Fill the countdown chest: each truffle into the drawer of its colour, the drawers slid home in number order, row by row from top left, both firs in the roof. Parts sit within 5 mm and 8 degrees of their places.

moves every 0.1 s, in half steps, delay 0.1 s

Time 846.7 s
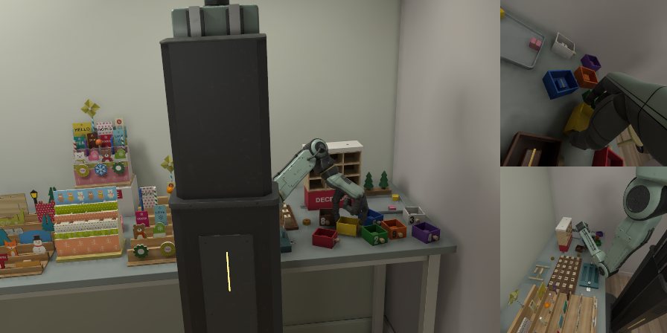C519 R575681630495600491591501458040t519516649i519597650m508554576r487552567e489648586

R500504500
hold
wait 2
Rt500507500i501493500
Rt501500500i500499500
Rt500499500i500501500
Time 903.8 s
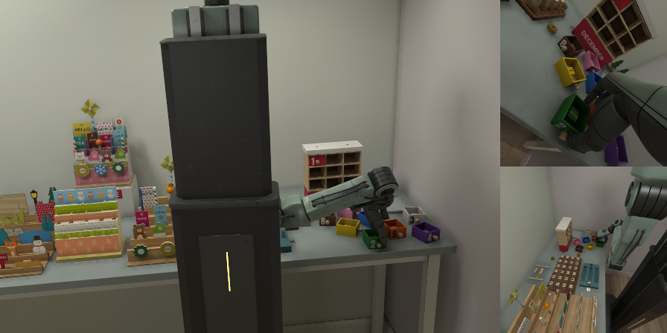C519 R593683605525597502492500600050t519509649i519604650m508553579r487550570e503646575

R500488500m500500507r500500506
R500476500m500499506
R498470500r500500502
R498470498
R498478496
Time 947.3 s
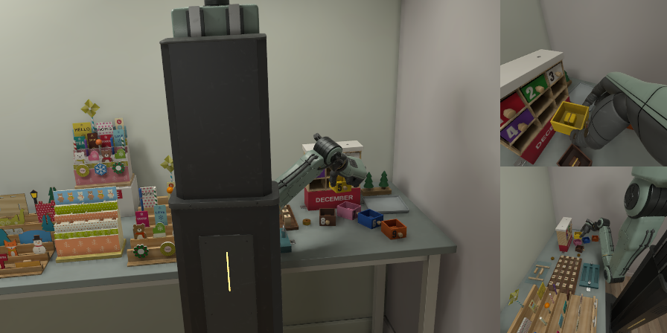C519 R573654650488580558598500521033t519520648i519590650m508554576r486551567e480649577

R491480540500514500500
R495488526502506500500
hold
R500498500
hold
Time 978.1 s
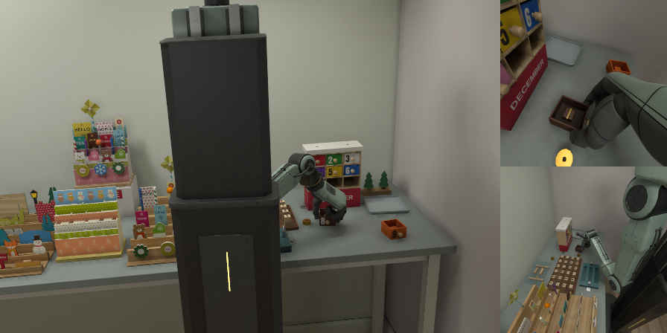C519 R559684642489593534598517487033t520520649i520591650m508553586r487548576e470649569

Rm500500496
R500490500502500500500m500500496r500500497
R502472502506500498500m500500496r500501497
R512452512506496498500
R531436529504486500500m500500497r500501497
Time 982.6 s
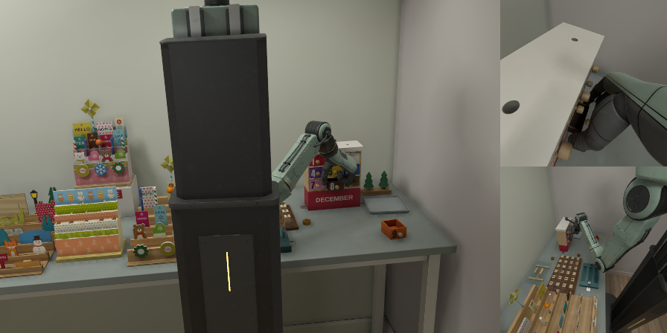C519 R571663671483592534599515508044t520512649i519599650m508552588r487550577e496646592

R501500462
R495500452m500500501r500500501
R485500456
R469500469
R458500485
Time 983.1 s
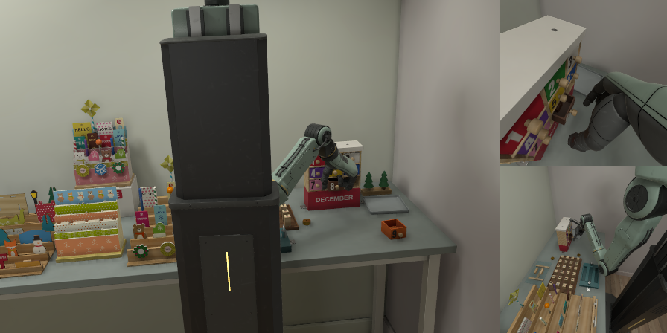C519 R569663661483592534599515508044t520512649i519600650m508552590r487549580e492648587

R460502497
R472502505500500502500
R486500510
R496500512
R498500514
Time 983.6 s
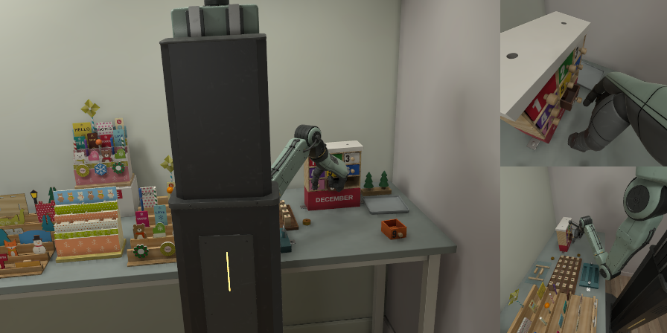C519 R561663661483592534598516508044t520512649i519600650m508552590r487549580e486649583

R498498518
R498498518
R498500516
R498500516
R498500518
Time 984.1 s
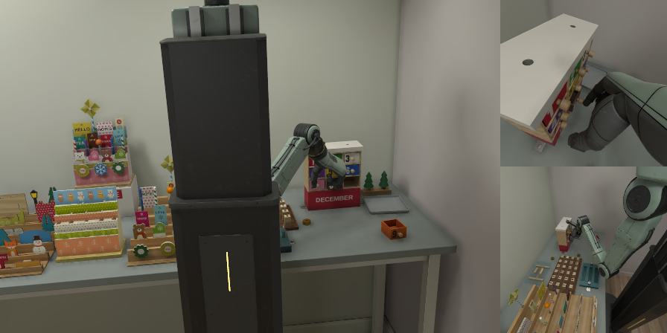C519 R561663666483592534598516508044t520512649i519600650m508552590r487549580e488648585

R498500516
R498498512
hold
R500500502
hold
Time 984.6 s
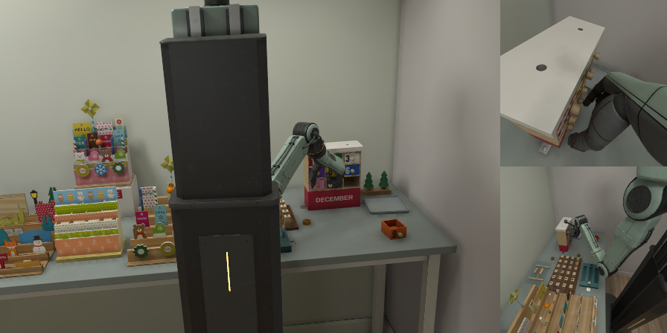C519 R560663669483592534598516507044t520512649i519600650m508552590r487549580e489648587

hold
R500500496t500501500i500499500
R502500488t500502500
R503500476t500506500i501495500m500500498r500500498
R509500464t500510499i501491499m500499496r500500496
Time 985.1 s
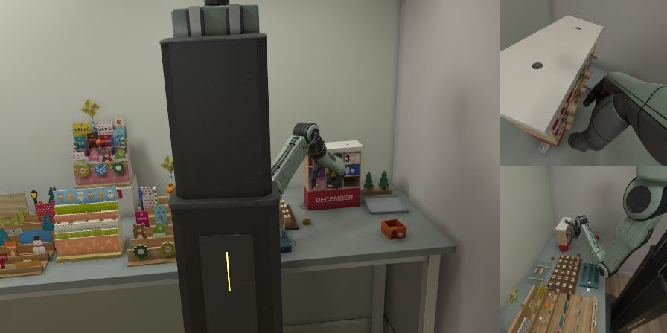C519 R561663667482592534598516508043t520513649i519599650m508552590r487549580e489648587

R527506451t499500500i500500499m499500500r500500501
R545512441500498498500t500497500r500500502
R560514435502496494500m500501503
R568514430504494494500t500498500
R570514428504494494500
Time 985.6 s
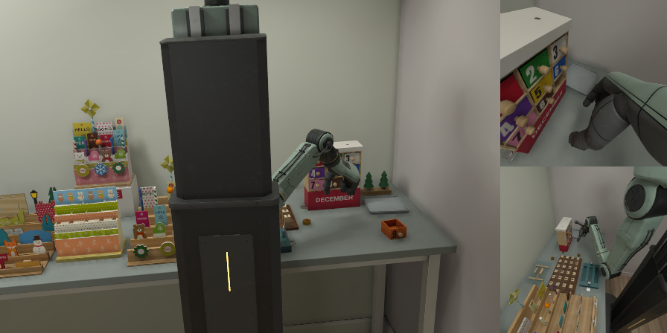C519 R572665652484592535599513510041t520515649i519598649m508552589r487549580e487649582

R570514430504494492500
R570516430504494492500
R570516430504496492500
R570516430504496492500
R570516430504494492500
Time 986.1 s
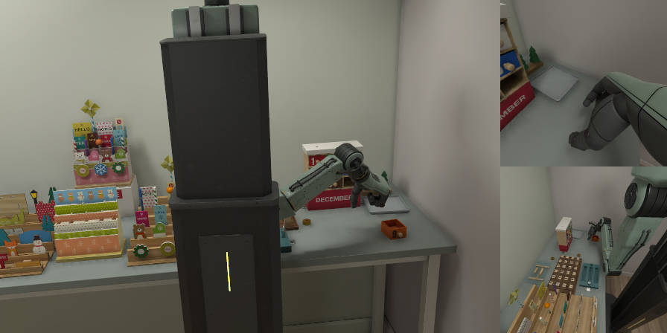C519 R592670632487591538598507517041t519515649i519598649m508553590r487549580e492648580

R570514432504494492500
R566514434504496492500
R557512445
R543510457500500498500
R523506475500500498500
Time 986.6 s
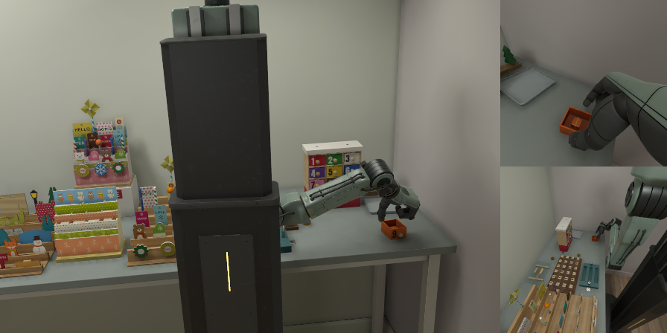C519 R610674615490591541598501522041t519515649i519598649m508553590r487549580e503646577

Ri500500501
hold
hold
hold
R500520500
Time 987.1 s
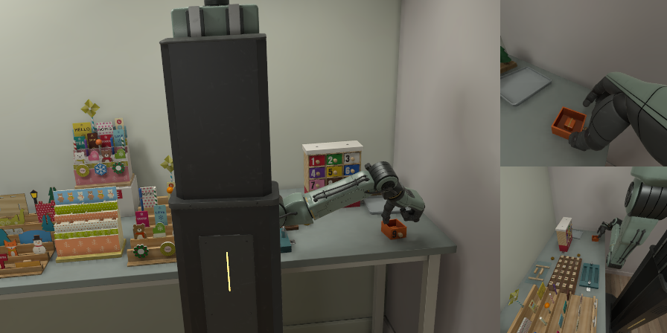C519 R611674613491591541598500522042t519515649i519598650m508553590r487549580e505646577

R500538500
R498540500
R498532500
R500518500
hold
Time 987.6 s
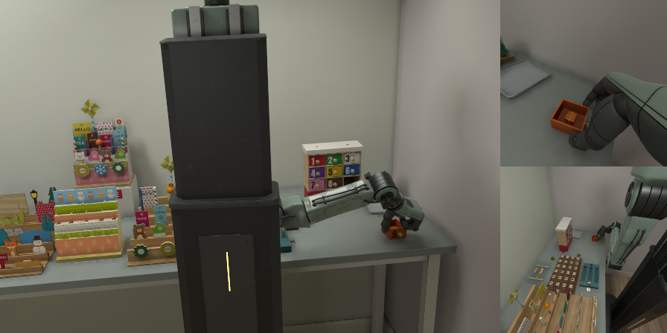C519 R611683613491591541598500522042t519514649i519598650m508553590r487549580e503646577

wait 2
Rt500503500i500497500
Rt500505500i500496500
Ri500496500
Rt500504500i500495500
Rt500504500i500494500
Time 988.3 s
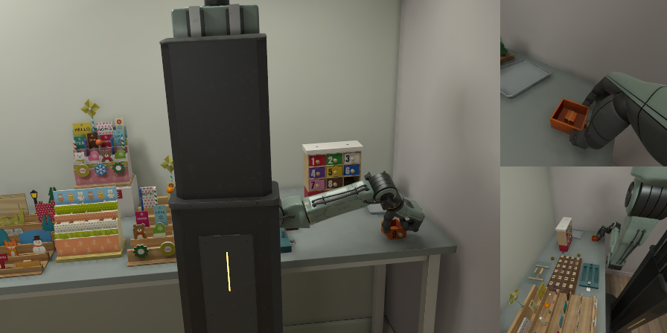C519 R611683613491591541598500521036t519519649i519594650m508553590r487549580e503646577

Rt500504500i500494500
Rt500503499i500496499m500500499
Rt501508499i501492499m500500497r500500497
Rt501513498i502488498m500499496r500500496
Rm500500496
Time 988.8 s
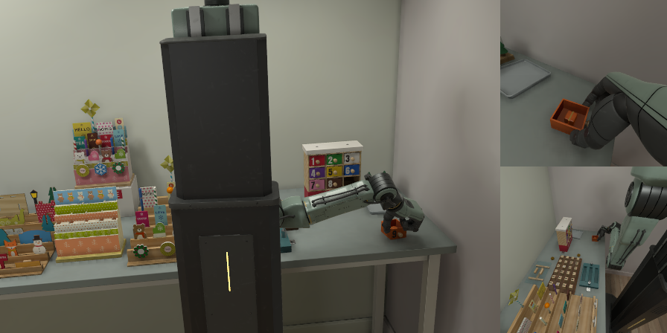C519 R611683613491591541598500521033t519520649i519591650m508553588r487549578e503646577

Rt501514498i502486498m500500496r500500497
Ri501486498m500500496r500500497
R498490502502500500500m500500496r500500497
R496472504504500500500m500500496r500500497
R487460522506500500500m500500496r500501497
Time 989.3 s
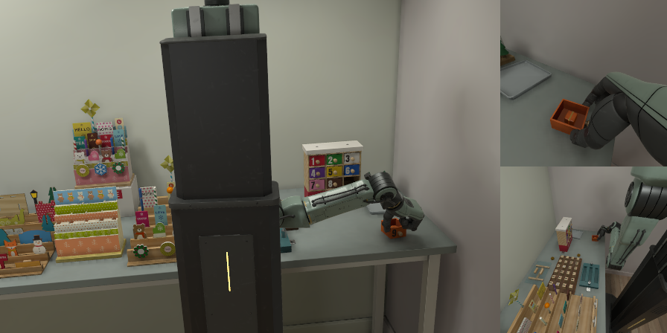C519 R611681613491590542598500521032t519520649i519591650m508553582r487549573e503646577

R471454553504502500500
R460456575500506500500m500500497r500501497
R452462585500508500500
R450468591502508500500m500501498r500501497
R450470591502508502500
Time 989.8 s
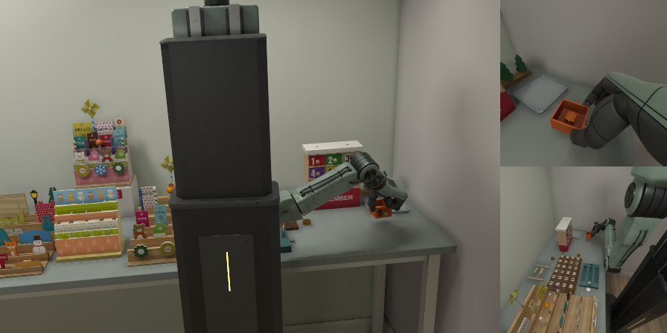C519 R602670631494590544599499516032t519520649i519591650m508553577r487550569e497647579

R452472591500508502500
R452474591500508500500
R458478583502506500500
R468482571
R481488548
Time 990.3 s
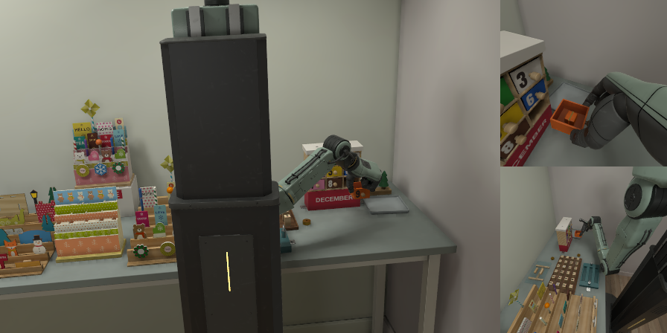C519 R589663655497589545600499509032t519520649i519591650m508553576r487551567e493648583

R492496520500500500500
hold
R500498500
R500498500
hold
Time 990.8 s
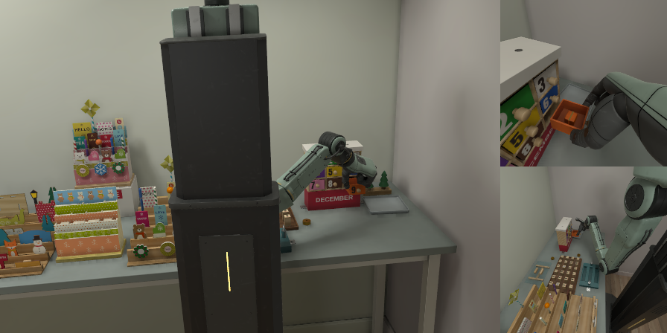C519 R588661660497589545600499509032t519520649i519591650m508553576r487551567e493648585

hold
R500500502502500502500
R500500504
R500500510
R498500518
R499500522
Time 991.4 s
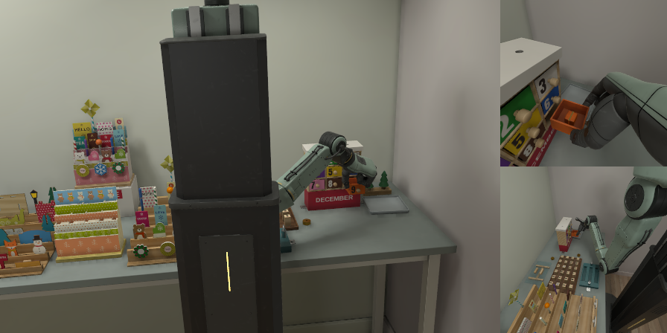C519 R588662661496589545600500509032t519520649i519591650m508553576r487551567e494648586

R498498520
R498498510
R498500502
hold
hold
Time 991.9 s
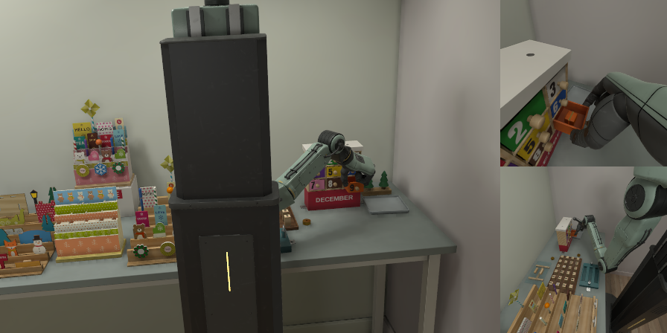C519 R587662665496589545600500509032t519520649i519591650m508553576r487551567e495647587

R498500516
R497500532
R497500536
R497500532
R498500518
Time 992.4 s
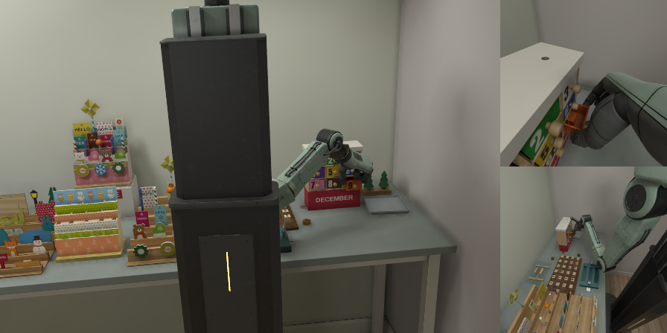C519 R587662671496589545600500509032t519520649i519591650m508553576r487551567e497647590

hold
Rt500513498r500501500
hold
Rt500510499i502490499
Rt500503500i500497500
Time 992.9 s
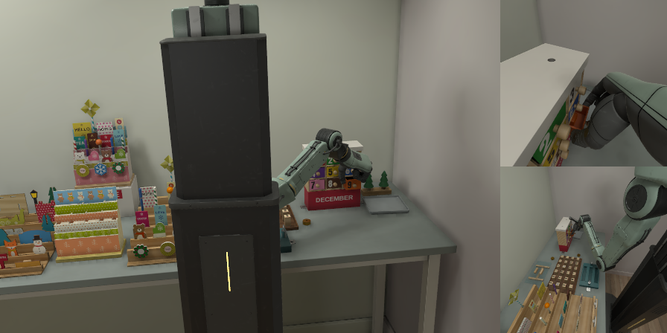C519 R587662673496589545600500509032t519521648i519591650m508553576r487552567e497646591

Rt501500500i500501500r500499500
Rt501499500
hold
Rt500499500i500501500
Rt500497500i500503500
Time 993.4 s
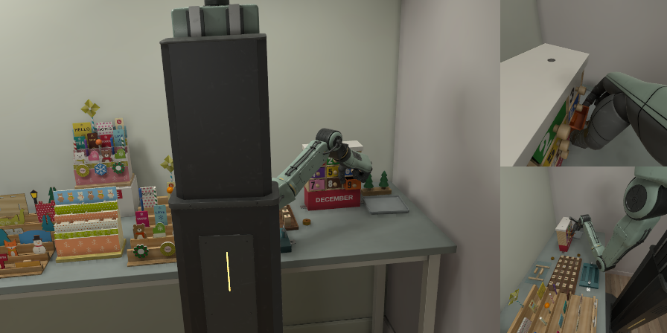C519 R587662673496589545600500509035t520519649i519592650m508553576r487551567e497646591

Rt500493500i500508500m500499504r500499503
Rt500494500i500506500m500500507r500499506
Rt500497500i500503500m500500507r500498509
R500500496m500500507
R501500478t500501500m500500506r500499506
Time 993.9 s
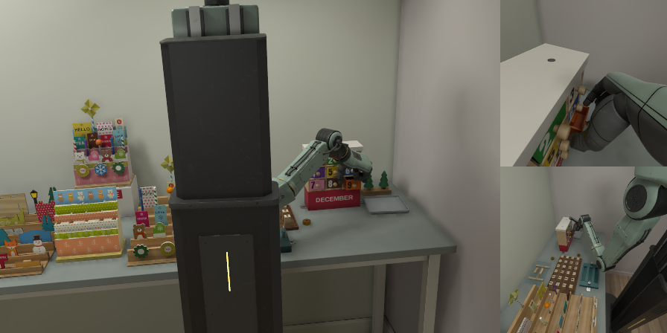C519 R587662673496589545600500509044t519513649i519599650m508553583r487549575e497646591

R505500460m500499505
R513504454
R521508459m500500502r500500501
R535510475
R544514491
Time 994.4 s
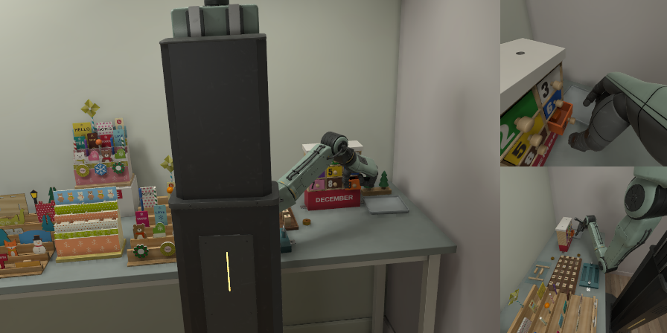C519 R590663663496589546600500509043t519513649i519599650m508552589r487548579e496647587

R540514503
R528510509
R514504512
R502500512
R496498516
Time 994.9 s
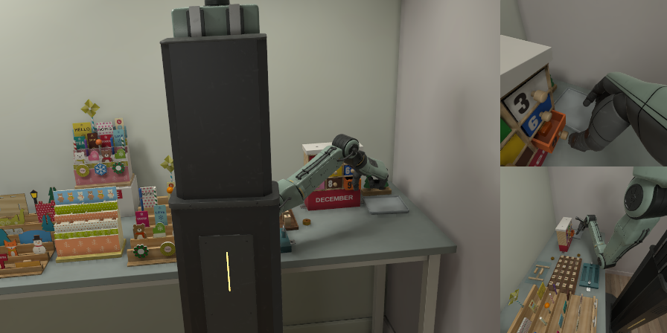C519 R598666664495589545600500509043t519513649i519599650m508553590r487548579e501646589

R496498518
R498498518
R500498516
R498500516
R496500516
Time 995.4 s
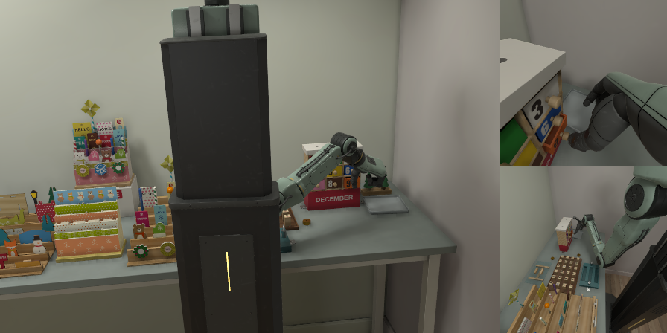C519 R598665669496589545600500509043t519514649i519599650m508553590r487548579e503645591

R498500514
R498500512
R498500508
hold
hold
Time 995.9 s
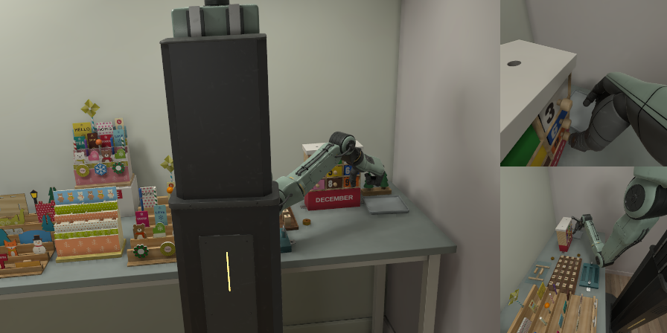C519 R597665672496589545600500509043t519514649i519599650m508553590r487548579e503645593

R500500496t500502500i500499500
R502500490t500505500i500495500
R504500480t500509500i500492500
R507498474t500511500i500489500
R528496483496498500500t500511500i500489500
R550492501492496500500t501500500i500498500
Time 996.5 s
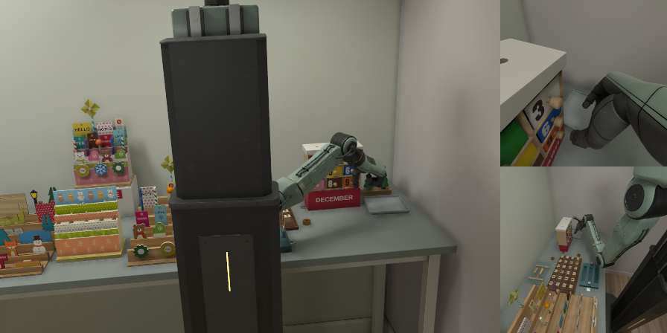C519 R598665668496589546600500509031t519521649i519591650m508553590r487548579e503645591

R566486516484492498500t501504499i501494499m500500498r500500499
R569486524474486497500t500499500i500496500m499500500r500500501
R565486528470482495500t500503500
R561484529470482493500t500503500m500500501r500500501
R557482535470482491500t500501500i500497500
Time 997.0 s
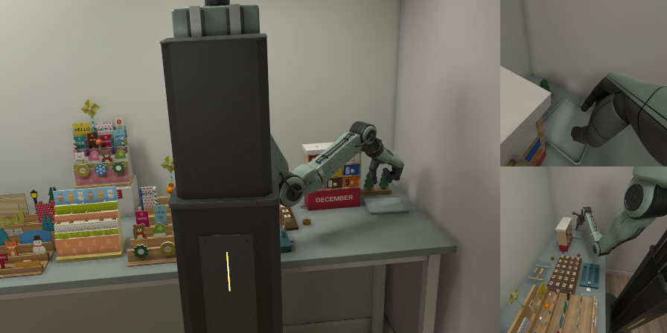C519 R615662671493596528598501520022t520526649i520583650m508552589r487548580e521637602

R549482543470482489500t500505499i501494498m500500499r500500498
R533482555470482489500t499502500i500500499m500500501r500500499
R514480566470482489500i500502500
R490480568472482487500t500500501m500500501r500500501
R474484567472482485500
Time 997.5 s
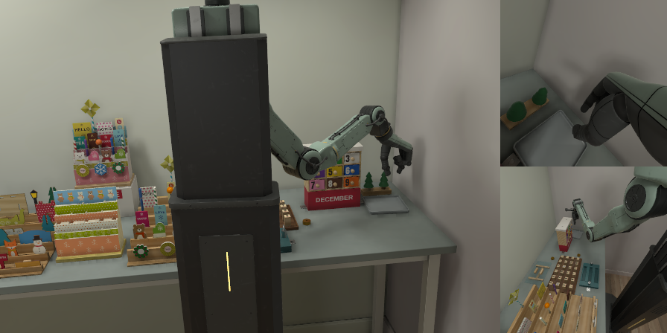C519 R626658683499600498593501537017t519530648i520581649m508552590r487548579e534622618

R461486561472482485500
R455488557474482485500
R453490555476482485500
R451490555476484485500
R453490551482488488500
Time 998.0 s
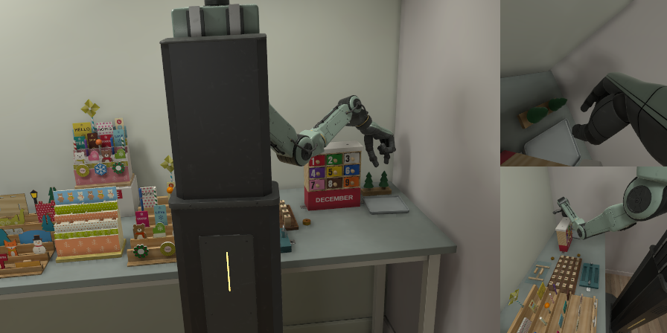C519 R617654699516595474585500552018t520530649i520582650m508552590r487548580e529616632

R459490547490492492500
R477494527496496496500
R492498508
hold
hold
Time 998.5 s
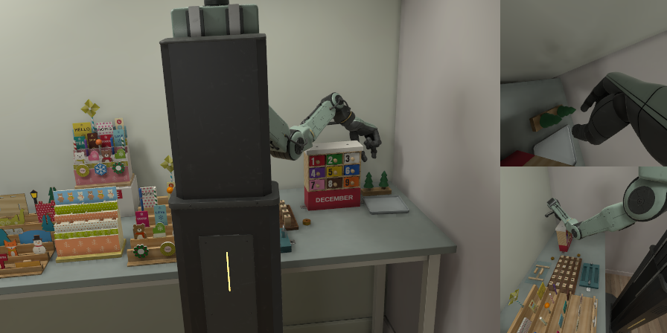C519 R609652708524591466582500558018t520530649i520582650m508552590r487548580e524614638

R500502500
R500502500e500492498
Re498484498
Re498478496
Re498474496
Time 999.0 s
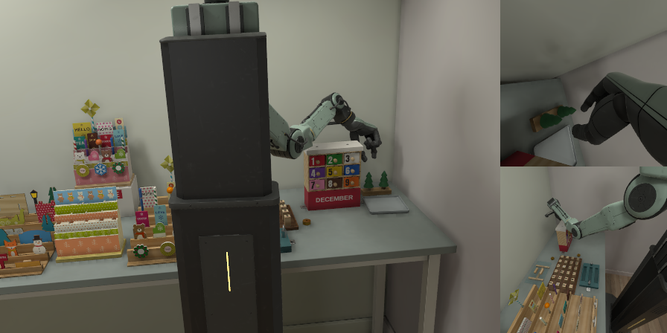C519 R609652708524591466582500558018t520530649i520582650m508552590r487548580e523613638

Re498470496
Re498470496
Re498472498
Re498478498
R500498500e498484498
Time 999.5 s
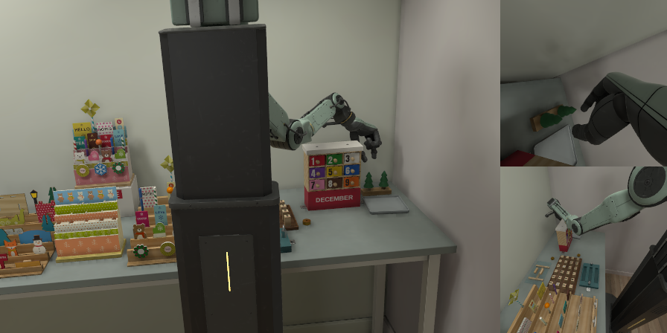C519 R609652708524591466582500558018t520530649i520582650m508552590r487548580e523605637

Re500492500
hold
hold
hold
R500508500
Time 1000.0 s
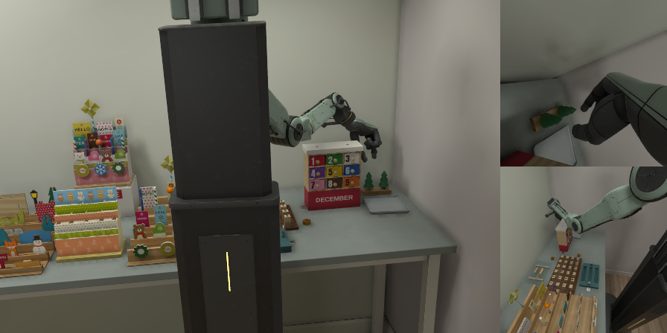C519 R609652708524591466582500558018t520530649i520582650m508552590r487548580e523602637

R500520500
R500540500
R498552498498498500500
R498538498
hold
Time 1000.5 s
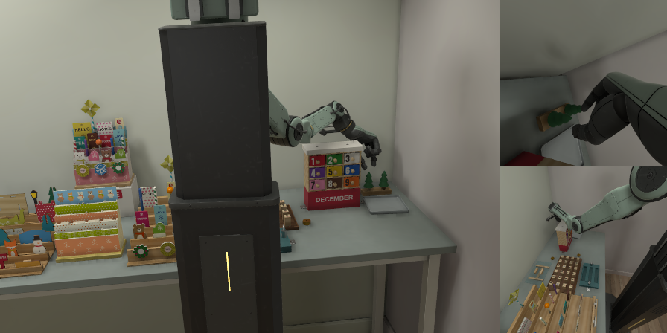C519 R609661708524590465581501558018t520530649i520582650m508552590r487548580e523602637

hold
hold
R502526500
R502550502502502498500
R502552502
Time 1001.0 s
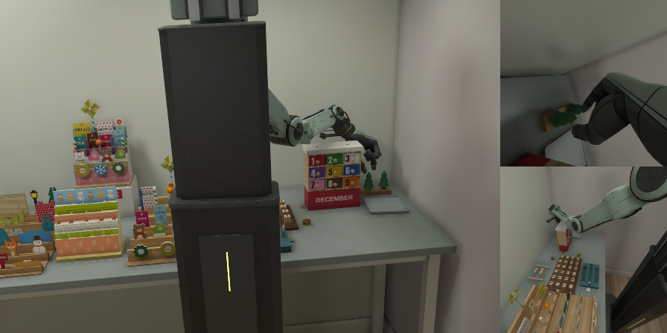C519 R609666708524591465581500558018t520530649i520582650m508552590r487548580e523602637

R500540502500500500500
R498522498
R498506498
hold
hold
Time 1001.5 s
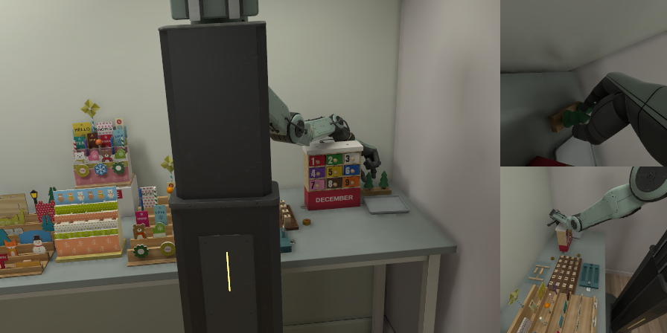C519 R609673708525591465582500558018t520530649i520582650m508552590r487548580e524600639

Rt500503500i500499500
Rt500506500i500495500
R500500500t500506500
Rt500505500i500495500
Rt500505500i501495500
Rt500505500i501495500
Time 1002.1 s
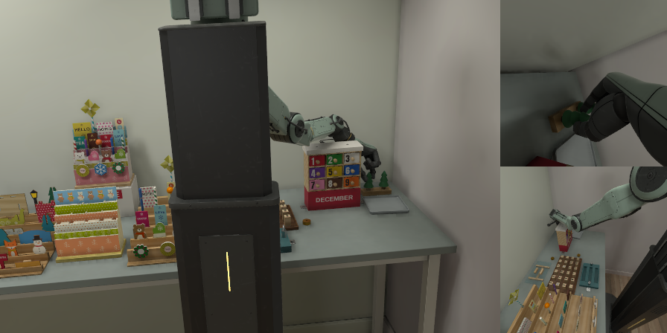C519 R609673708525591465582500558009t520537649i521577650m508552590r487548580e524600639

Rt500505500i501495500
Rt500502499i500498499
Rt501507498i501493498m500500497r500500498
Rt501512496i501489496m500499496r500500496
R500496500t501513496i502488496
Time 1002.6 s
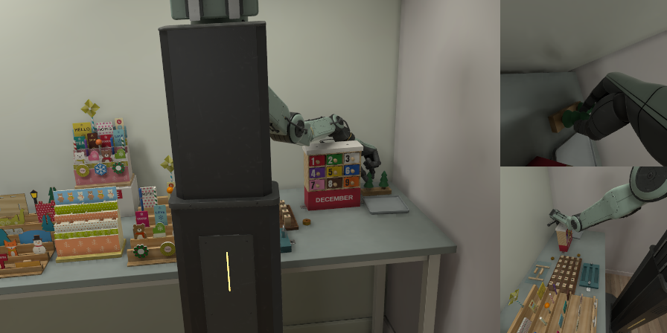C519 R609673708525591465582500558005t520540649i521574650m508552589r487548579e524600639

R500480500t501513496i502488496m500500496r500500496
R498460500m500500496r500500497
R484444498m500500496r500500497
R468432497500498500500m500500496r500501497
R456428495500494500500
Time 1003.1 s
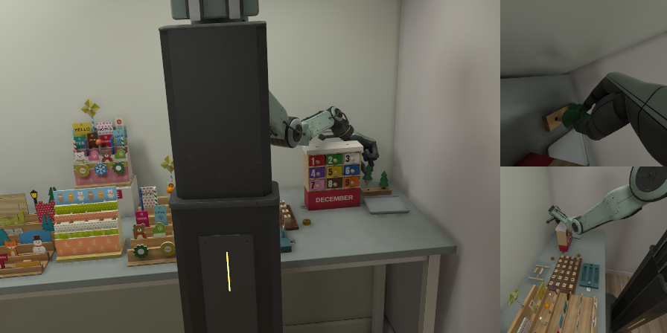C519 R607663708525591466581500558003t520541648i522574650m508552582r487548573e522603637

R448430493498492500500m500500496r500501497
R444428493498490500500
R438422496498488502500m500500497r500501497
R432418494498486502500
R430414494498486500500m500501498r500501498
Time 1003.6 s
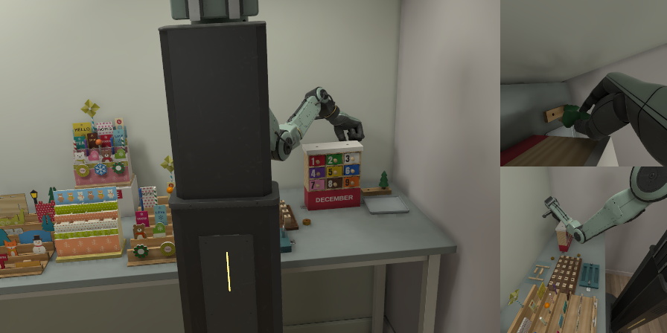C519 R592642707528591469575499566003t520541648i522574650m508552578r487550569e513612631

R430414492498486500500
R430416494498486502500
R432416494498486502500
R432414494498486502500
R432416490498486502500
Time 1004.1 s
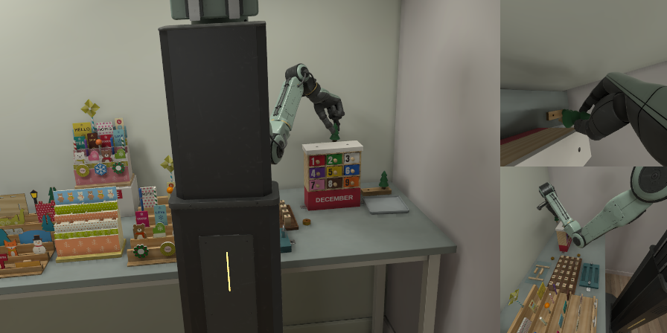C519 R573618705533591474565499576004t520541648i522574650m508553576r487551568e507615631

R430420484498486500500
R435436474498488500500
R447460459498490502500
R465492445498490502500
R482524430498492502500
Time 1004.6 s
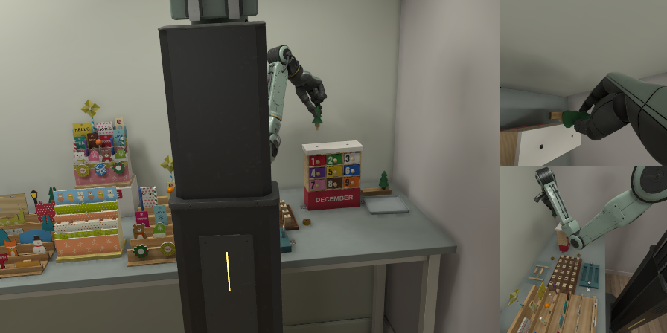C519 R556602697536591478554499584004t519541648i522574650m508553576r487551568e502615633

R492540432498494502500
R497546448
R499536470t502512497m500501500r500501500
R500516490
hold
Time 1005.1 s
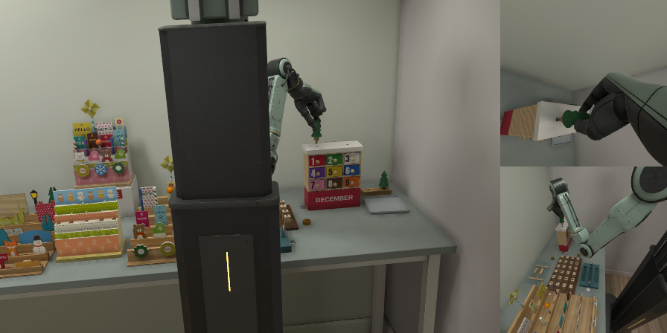C519 R554611684537591479551499586004t520541649i522574650m508553576r487551568e499624619

hold
hold
R500502496504500498500
R500506494508500496500
R500508494506500496500
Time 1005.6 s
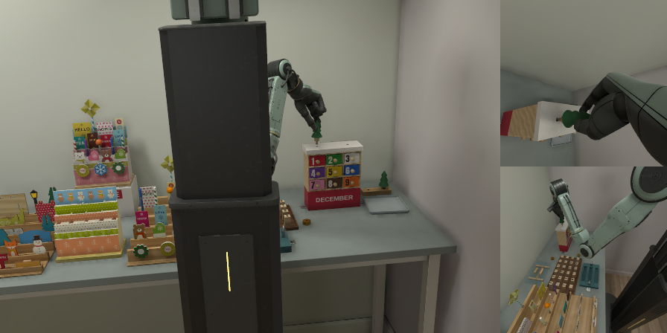C519 R554612684537591480551497586004t520541649i522574650m508554576r487552568e498624618

R502508498
R500508500
R500506500t503512496i501488497
R500508500
R500510500
